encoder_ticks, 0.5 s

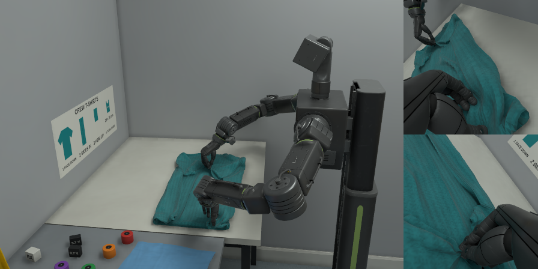R joints 64 53 -81 113 50 -54 36, 503 -142 34, -1 -1 -100, 85 52 -1, 0, tips 11 37 104, 18 39 104, 4 41 107, -11 38 102, -23 40 91. L joints 36 78 -57 114 107 -52 -62, 386 261 20, 1 -4 -100, -15 99 -4, 30, tips 13 -18 105, 18 -60 106, 4 -61 105, -10 -61 103, -23 -63 92. Torso joints 654. Base. Camera 105 1427 775, 25 -91 -34, -97 -25 -3
2776,2653,1122,3339,2620,1437,2459,0,11,37,104,18,39,104,4,41,107,-11,38,102,-23,40,91,2463,2930,1399,3345,3266,1453,1347,30,13,-18,105,18,-60,106,4,-61,105,-10,-61,103,-23,-63,92,654,0,0,2048

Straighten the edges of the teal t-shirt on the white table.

2797,2617,1115,3347,2542,1365,2482,0,17,69,85,15,21,94,4,28,99,-11,39,102,-23,40,91,2461,2929,1398,3344,3268,1455,1344,30,13,-18,105,18,-60,105,3,-61,105,-10,-61,102,-23,-63,92,654,0,0,2048
